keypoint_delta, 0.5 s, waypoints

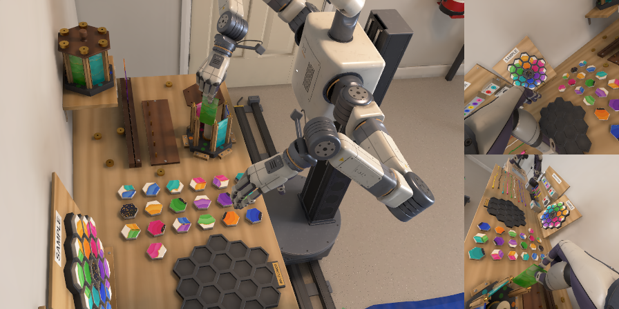R 39 954 1083, -12 99 -10, -35 -14 -93, 0, tips 15 40 124, 16 54 125, 7 45 63, -10 43 56, -22 42 50. L 160 890 685, 0 100 0, 98 0 21, 96, tips 15 12 123, 21 -106 124, 4 -106 125, -13 -107 122, -28 -104 102. Base. Camera 1197, 8 74 67, 99 -11 0

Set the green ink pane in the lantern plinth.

R487560509514501491513500491t501509497i502492497m500500500r500499500l501499501 L500500500 B500500500
